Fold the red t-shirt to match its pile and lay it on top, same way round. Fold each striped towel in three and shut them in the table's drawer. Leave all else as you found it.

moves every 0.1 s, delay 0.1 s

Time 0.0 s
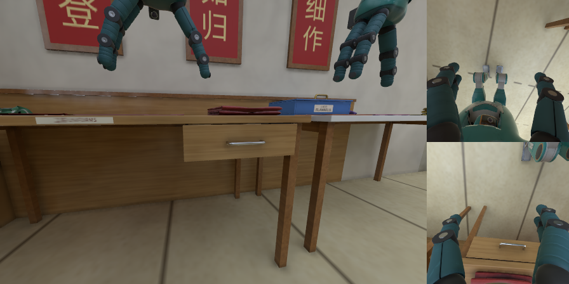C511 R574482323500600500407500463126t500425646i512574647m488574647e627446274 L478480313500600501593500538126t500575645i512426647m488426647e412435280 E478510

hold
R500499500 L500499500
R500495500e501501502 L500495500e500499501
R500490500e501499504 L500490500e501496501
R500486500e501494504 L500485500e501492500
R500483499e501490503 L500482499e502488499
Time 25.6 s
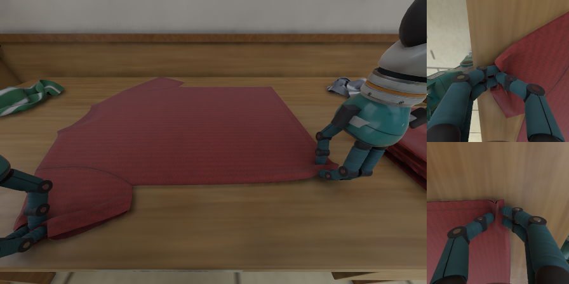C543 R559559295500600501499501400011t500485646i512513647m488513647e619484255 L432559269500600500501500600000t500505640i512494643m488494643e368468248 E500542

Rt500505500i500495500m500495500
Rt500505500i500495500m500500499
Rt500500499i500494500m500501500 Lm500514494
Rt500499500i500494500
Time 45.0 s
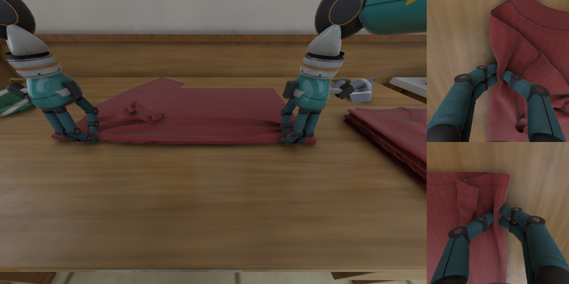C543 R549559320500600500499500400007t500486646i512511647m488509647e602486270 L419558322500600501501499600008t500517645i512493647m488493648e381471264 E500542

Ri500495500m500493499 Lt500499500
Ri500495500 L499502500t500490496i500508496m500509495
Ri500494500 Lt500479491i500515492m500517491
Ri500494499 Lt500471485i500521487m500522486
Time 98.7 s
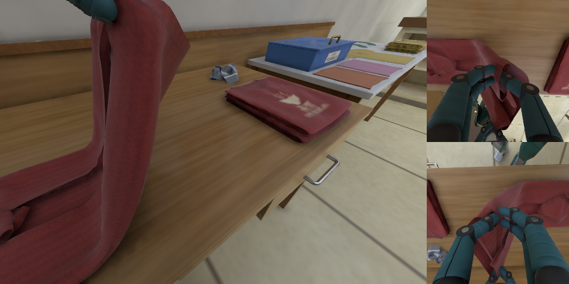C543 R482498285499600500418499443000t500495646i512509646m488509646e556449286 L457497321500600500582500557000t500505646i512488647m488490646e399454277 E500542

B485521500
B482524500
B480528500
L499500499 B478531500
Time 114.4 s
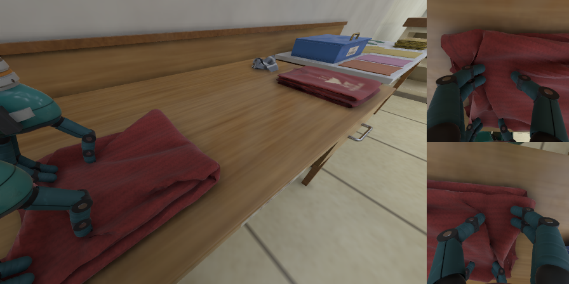C543 R448555262500600500429500429044t500469646i512530647m488530646e519481275 L428554294500600500582500557044t500532646i512470646m488470646e371476251 E500542

R492499490501500500500 L485499494
R492498491501500499500 L485498496501500499500i500499500
R492495491501500499500 L484495497502499498500
R493492491502500498500 L485493497501500498500
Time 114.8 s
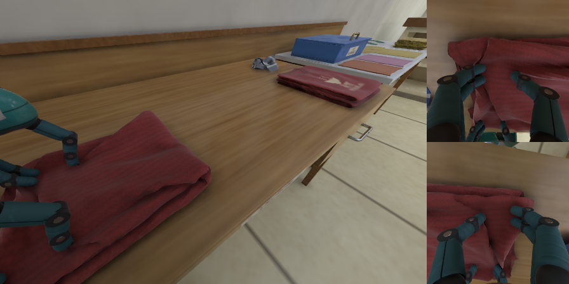C543 R444554258501600500429501429044t500469646i512530647m488530646e515481273 L422554292501600501582499557044t500531646i512471647m488470646e368473246 E500542

R495491493502500498500 L488492499501500498500
R497491495502500498500 L491491502502500498500
R499491497502500497500 L495491503502500497500
R501492499502500497500 L498492503502500497500
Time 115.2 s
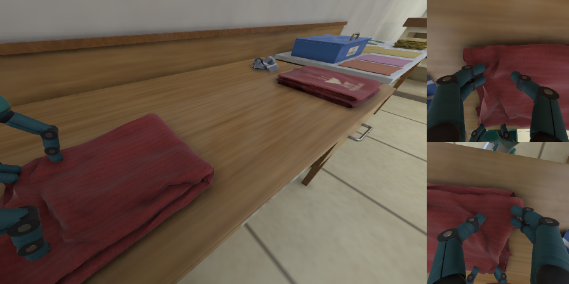C543 R442550255504600503430506429043t500469646i512530647m488530646e511478271 L417550292504600503582495557044t500531646i512470647m488470646e364468240 E500542

R502492501502500497500 L500492504502500497500
R503491501502500497500 L503492505502500497500
R504492502502500497500 L505491506502500497500
R505493503502500497500 L506492506502500497500
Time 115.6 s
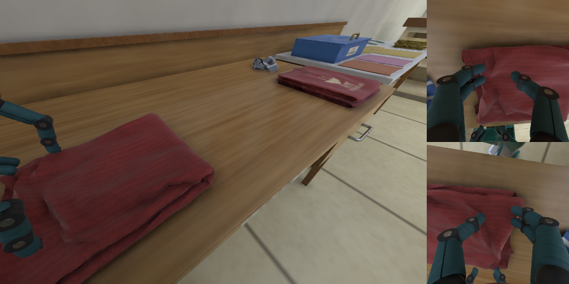C543 R443547255509599506430511430043t500469646i512530647m488530646e509475270 L418546294509599506581489557044t500531646i512470647m488470646e364466238 E500542

R503495503 L504495504
R501498501
hold
hold
R497501498t500495500i500505500m500505500 L496500497t500505500i500495500m500495500
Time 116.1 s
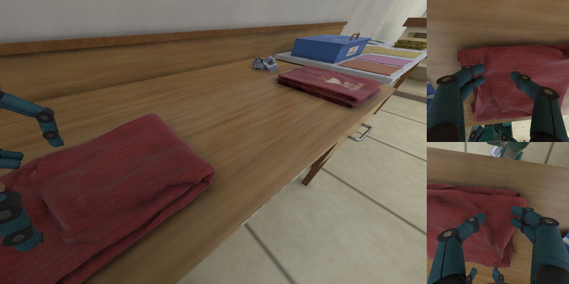C543 R444545256511599507430513430043t500469646i512530647m488530646e508473270 L419544295511599508581487557044t500531646i512470647m488470646e364465238 E500542

R494502496 L493501494
R491502494501500499500t500495500 L491501491m500495500
R490503494 L489502490
R490505494 L488503489
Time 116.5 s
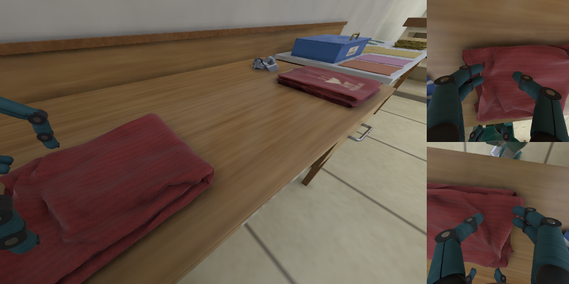C543 R442545255512599508430514430052t500465646i512534647m488534646e506474268 L416545293511599508581487557052t500536645i512466647m488466646e363464235 E500542

R490506494i500501500 L489505489500500499500
R491507495 L491506491
R493508496 L492507492
R495510497 L494509494
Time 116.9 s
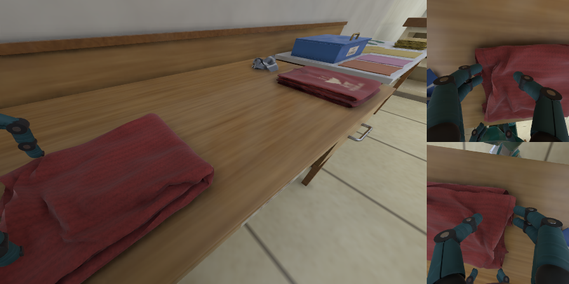C543 R438548253512599508430514430054t500464646i512535647m488535646e502475264 L412547289512599508581486557054t500536645i512465647m488465646e361461230 E500542

R497511499 L496510496
R498512499 L497512498
R498512500 L498513498
R499510499 L499512498
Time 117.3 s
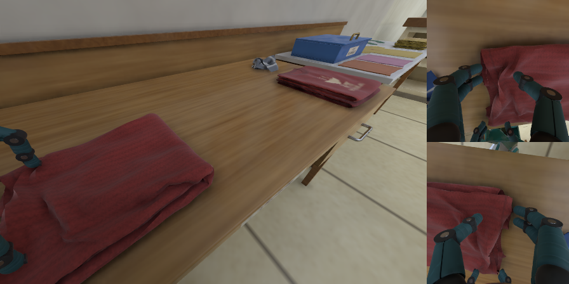C543 R436553252512599508430514430054t500464646i512535647m488535646e500478261 L410551287512599508581486557054t500536645i512465647m488465646e360462229 E500542

R500508499 L499509499
R500505500 L500505501501500500500
hold
hold
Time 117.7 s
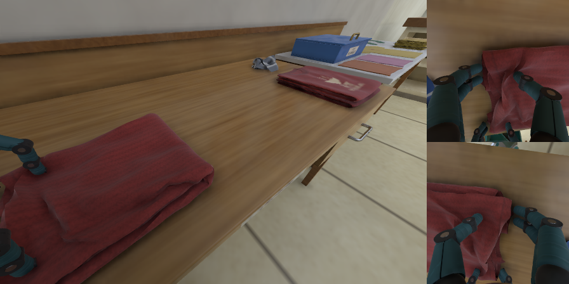C543 R436556252512599508430514430054t500464646i512535647m488535646e500480260 L409555286512599508581486557054t500536645i512465647m488465646e360464229 E500542

hold
R501501500 L500502500
R501503501 L500503500
R501503501 L500504500499500501500
R501503501 L500503500
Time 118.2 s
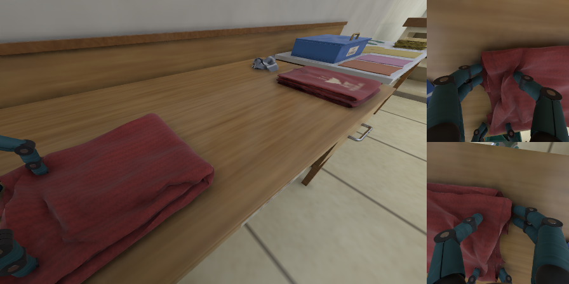C543 R436557252512599508430514430054t500464646i512535647m488535646e500480261 L409556286512599508581485557054t500536645i512465647m488465646e361464230 E500542

R500502501500500501500
R500501500
hold
R500500500
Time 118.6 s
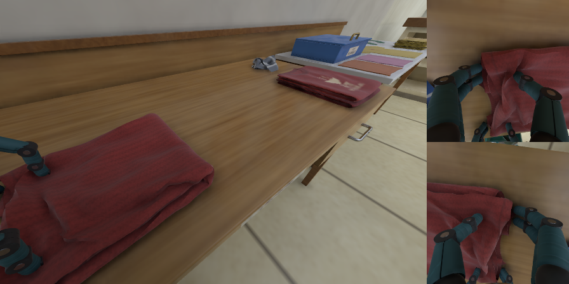C543 R436558252511599508430514430054t500464646i512535647m488535646e500480261 L409556286511599508581487557054t500536645i512465647m488465646e361465230 E500542

hold
L500501500
R500501500 L501502500
R500502500 L501502500
R500503500 L500503500
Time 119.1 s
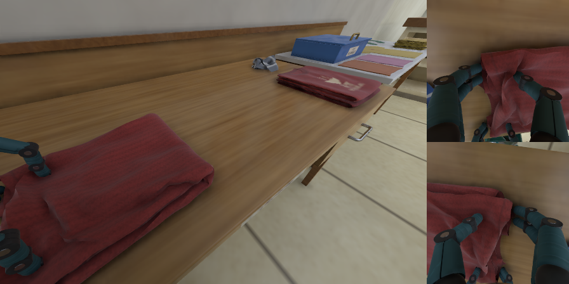C543 R436558252511599508430514430054t500464646i512535647m488535646e500480261 L410557286511599508581487557054t500536645i512465647m488465646e361465230 E500542

L500503500
Rm500501501 L500503500
L500503501
R501503501
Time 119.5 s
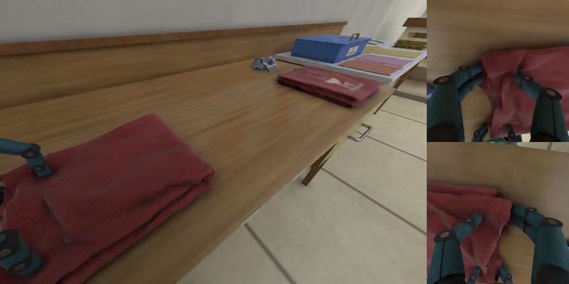C543 R436558252511599508430513430053t500464646i512534646m488534646e500481261 L409558287511599508581487557054t500536645i512465646m488465646e361466231 E500542

Rm500502501
hold
Ri500501501
Ri500502501
Rm500503502
Lm500500501
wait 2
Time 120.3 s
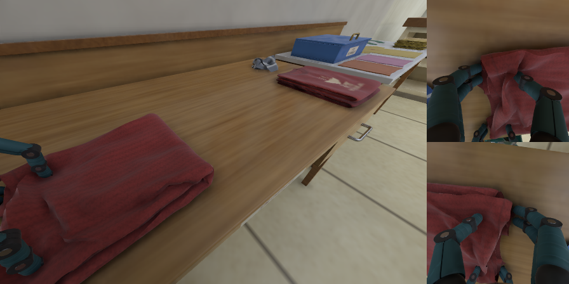C543 R436558252510599508430513430053t500464646i512535647m488534647e500481261 L409558287510599507581487557054t500536645i512465646m488465647e361466231 E500542

Rt500504500i500496500m500497501 L500503500t500496500i500504500m500504500
R500503500t500505500i500495500m500495500 Lt500495500i500505500m500505500
Rt500505500i500495500m500495500 L500502500
Rt500505500i500494500m500495500 Lt500495500i500505500m500505500
R502502502t500505500i500494500m500495500 Lt500495500i500505500m500505500
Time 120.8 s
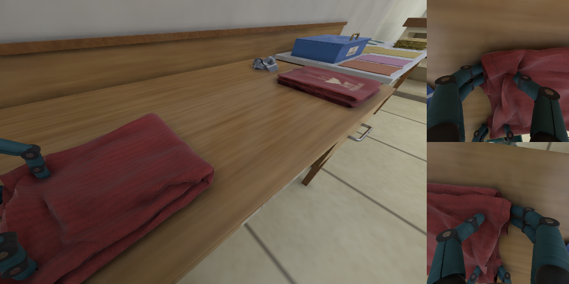C543 R436558252510599508430513430046t500468646i512531647m488532647e500481261 L410558287511599507581487557047t500533646i512469646m488468647e361466231 E500542

Rt500505500i500494500m500495500 L500502500t500495500m500505500
R501502501t500505500i500494500m500495500 L500503500t500495500i500505500m500505500
Rt500506500i500494500m500495500 Lt500494500i500505500m500505500
Rt500506500i500494500m500495500 Lm500505500
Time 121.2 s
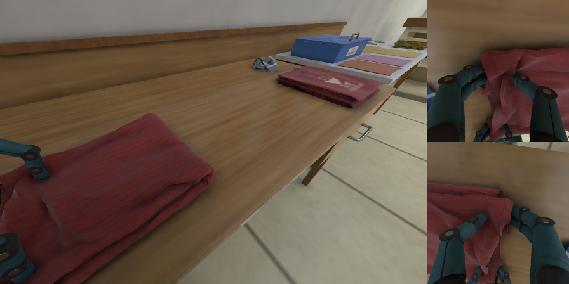C543 R436558252511599508430513430036t500472646i512524647m488527646e500481261 L410558287511599508581487557039t500529646i512473646m488473646e361466231 E500542

R500503500t500506499i500494499m500495500 Lt500494499i500505500m500505500
R500503500t500506499i500494499m500495500 Lt500494499m500505500
Rt500506499i500494499 Lt500494499i500505500m500505500
Ri500495500m500496500 Lt500499500i500505500m500505500
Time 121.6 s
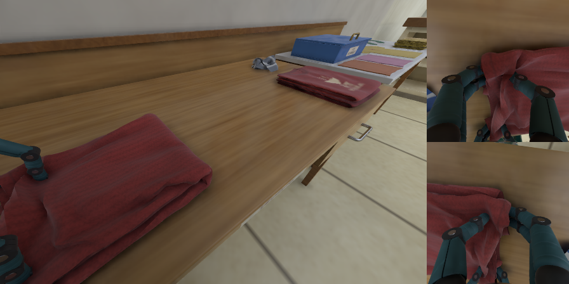C543 R436558252511599509430514430026t500477646i512518646m488522646e500481261 L410558287511599508581486557031t500526646i512478646m488478647e361466231 E500542

Rt500503500i500496500m500496500 L499503500i500505500m500505500
Rt500499500i500496500m500496500 Li500505500m500505500
R500503500i500495500m500496500 L499503499i500505500m500505500
Ri500495500m500495500 Li500505500m500505500
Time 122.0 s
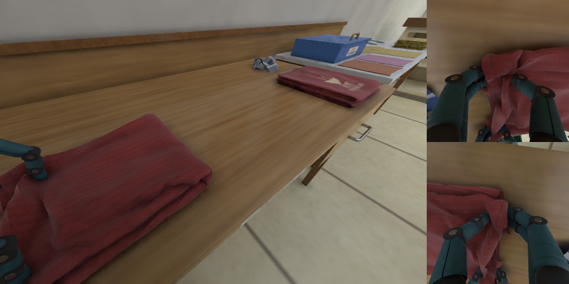C543 R436558252511599509430514430022t500477646i512514647m488519646e500481261 L410558287511599508581486557027t500526646i512482647m488482647e361466231 E500542

Rt500501500i500495500 Li500506500m500506500
Rt500501500i500495500m500495500 L499503500i500506500m500506500
Ri500495500m500495500 Li500506500m500506500
Ri500494500m500495500 Li500506499m500507499
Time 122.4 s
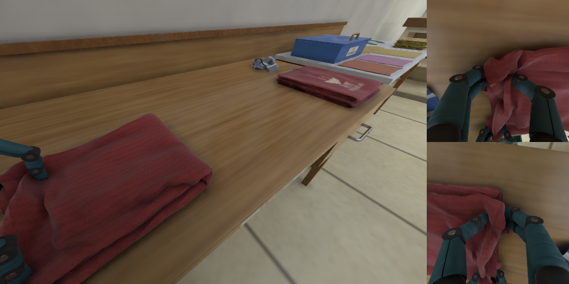C543 R436558252511599509430514430019t500476646i512509647m488515647e500481261 L410558287511599508581486557023t500527646i512487647m488486647e361466231 E500542

Ri500494500m500495500 Li500507499m500507499
Ri500493500m500494500 Li500507499m500507499
Ri500493499m500494500 Lm500506500
Rm500493500 Li500506500m500506500
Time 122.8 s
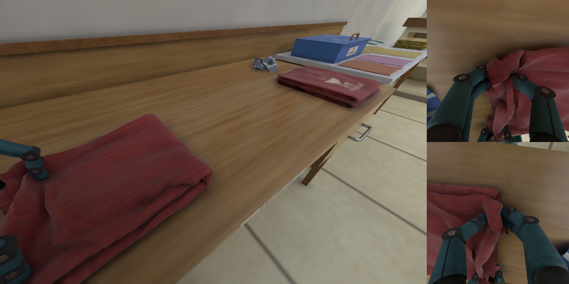C543 R436558252511599509430514430016t500475646i512505648m488511647e500481261 L410558287512599508581486557018t500527646i512492647m488492647e361466231 E500542

Rm500493499 Li500506500m500506500
Rm500492499 Li500507499m500506499
Rm500492499 Lt500488497i500509495m500509496
Rt500507498i500495498m500494497 Lt500477492i500516491m500515492
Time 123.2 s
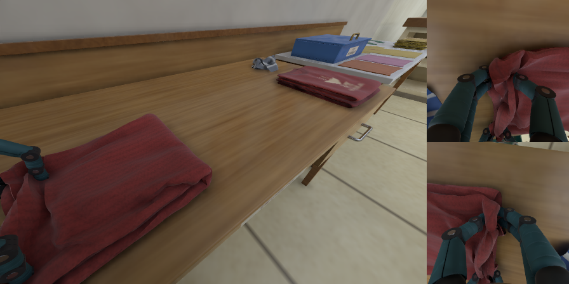C543 R436558252511599509430514430012t500475646i512501647m488506648e500481261 L410558287512599508581486557014t500527646i512495648m488497647e361466231 E500542

Rt500518494i500487494m500487493 L499502500t500469487i500521487m500521488
Rt500527489i500481489m500481489 Lm500519489
R500503500t500527487i500481488m500482489 L499503500
Rt500524488
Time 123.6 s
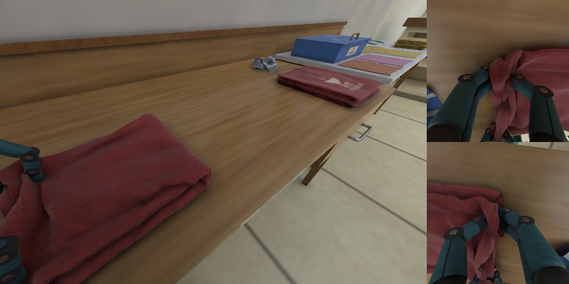C543 R437558252511599509430514430000t500482644i512498646m488499644e500481261 L410558287512599508581486557005t500521644i512499645m488500645e361466231 E500542

Rm500484491
Rt500523489
R500503500
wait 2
R501498500499500500500 L499498500
R502492501498500501500 L500492501499500502500
R504487502498500502500 L502486503498500502500
R505483503498500502500 L504483504498500502500
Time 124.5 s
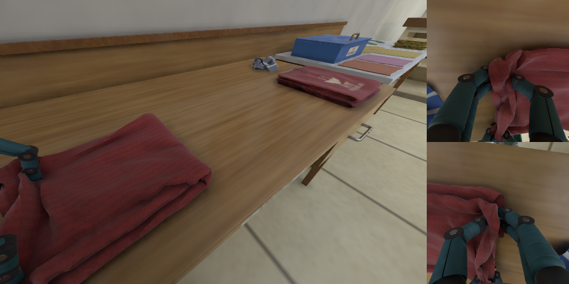C543 R437557252511599508430513430000t500482644i512498645m488499644e501480262 L410556287510599508581487557004t500521644i512499645m488500645e361466231 E500542

R504481503498500502500 L504481504498500503500
R504481502498500502500 L504481502498500503500
R504484502498500502500 L503484502498500502500
R503487502 L502488502
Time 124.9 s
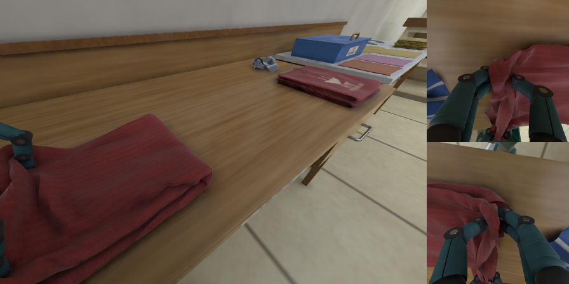C543 R439549253507600505430509429000t500482644i512498645m488499644e505476267 L412549288507600505582492557004t500521644i512499645m488500645e362464233 E500542

R501493501499500500500 L501494501
L500498500500500501500
L500500500
hold
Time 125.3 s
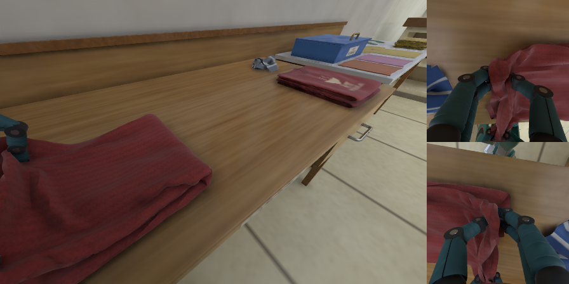C543 R439545254506600504430507429000t500482644i512498645m488499644e507474268 L412545288505600504582493557004t500521644i512499645m488500645e362463233 E500542

hold
hold
R502505500 L499505500
R504510500 L499509500
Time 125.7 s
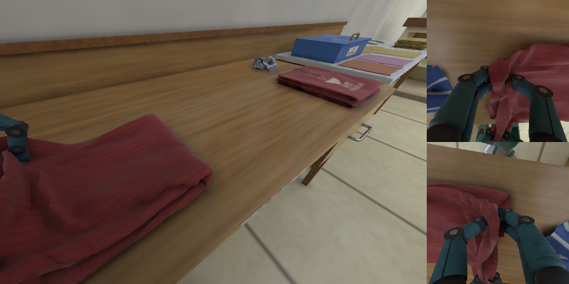C543 R439546254506600504430507429000t500482644i512498645m488499644e507475268 L412545289505600504582494557004t500521644i512499645m488500645e362463234 E500542

R505513501500500501500 L499513499500500499500
R506514501 L500514499
R505514500 L500514499
R504511500 L500511500
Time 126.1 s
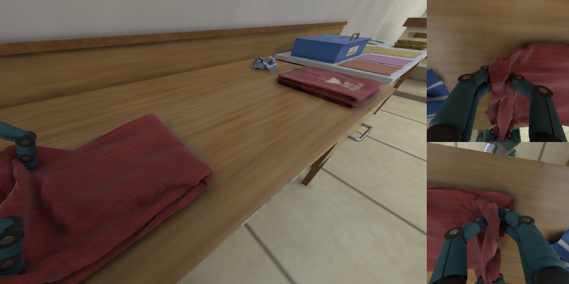C543 R442551254505600504430506429000t500482644i512498645m488499645e509477269 L412551288506600504582493557004t500521644i512499645m488500645e362465234 E500542

R503506500 L499506499
L499502499
hold
hold
Rt500520491i500486491m500488493
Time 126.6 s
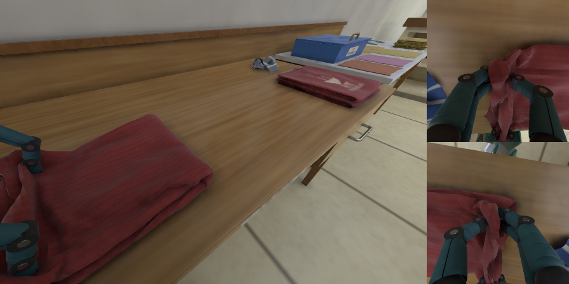C543 R443554254505600504430506429000t500482644i512498645m488499645e509479270 L412553288506600504582493557004t500521644i512499645m488500645e362467234 E500542

Rt500506497i500505498m500506499
Rt500491501i500522501m500521502
Rt500484502i500527501m500526502
Rt500481503i500527501m500527502
Rt500489502i500520501m500519501
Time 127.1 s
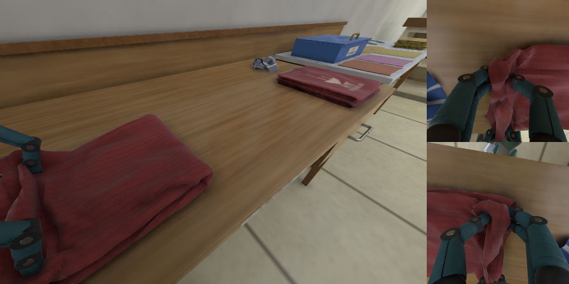C543 R443554254505600504430506429028t500473645i512518646m488519646e509479270 L412553288506600504582493557004t500521644i512499645m488500645e362467234 E500542

Rt500496500i500511500m500510500
hold
Ri500501500m500501500
R500501500
hold
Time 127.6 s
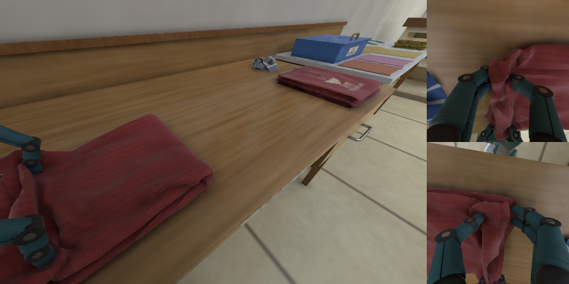C543 R443554254505600504430506429048t500467645i512532646m488532647e509479270 L412553288506600504582493557004t500521644i512499645m488500645e362467234 E500542

hold
hold
R500501500500501500500
hold
hold
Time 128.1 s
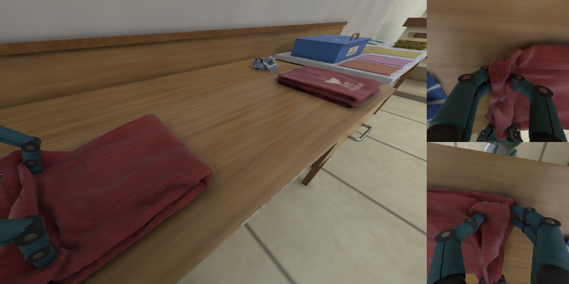C543 R443554254505600504429506429048t500467645i512532646m488532647e509479270 L412553288506600504582493557004t500521644i512499645m488500645e362467234 E500542

hold
Rt500500501
R499501500
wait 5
R501502500
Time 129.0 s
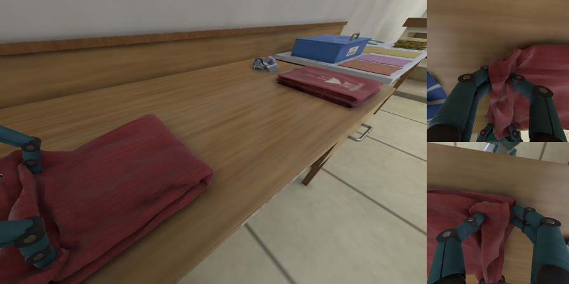C543 R442554254505600504429506430048t500467646i512532646m488532647e509479269 L412553288506600504582493557004t500521644i512499645m488500645e362467234 E500542

R501504500t500500499
R502506501
R502506501500499499500
R501506501
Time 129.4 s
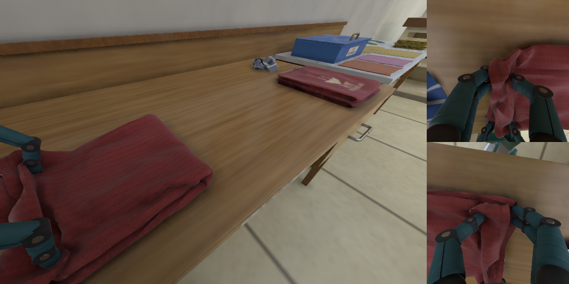C543 R443556254506600504429507430048t500467645i512532646m488532647e509480269 L412553288506600504582493557004t500521644i512499645m488500645e362467234 E500542

R501505501
hold
hold
Rt500500501
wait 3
R500502500
R500503500
Rt500499501
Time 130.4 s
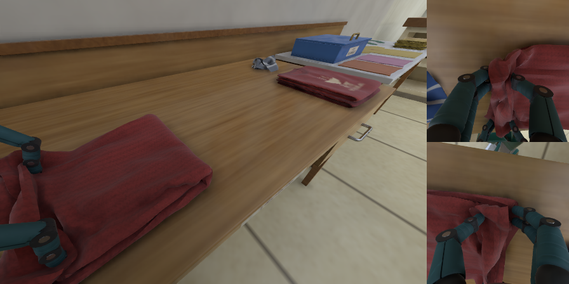C543 R443557254507600504430508429048t500467645i512532646m488532647e509480269 L412553288506600504582493557004t500521644i512499645m488500645e362467234 E500542

hold
hold
R500503501
hold
hold
Rt500499500
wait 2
Rt500505500i500495500m500495500
hold
